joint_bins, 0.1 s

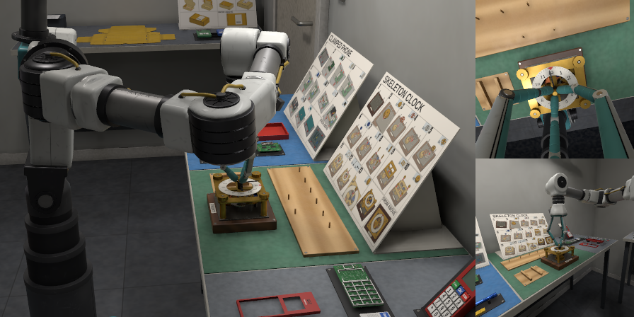R joints 95 48 -81 117 -88 98 26, 432 -130 97, 0 0 -100, -72 -69 0, 8, tips 0 -10 199, 9 5 199, -9 5 199. Torso joints 261. Camera 180 -1413 683, 17 91 -38, 98 -19 -1

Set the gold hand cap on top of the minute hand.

128 128 128 128 128 128 128 0 128 127 128 129 130 129 127 129 128 128
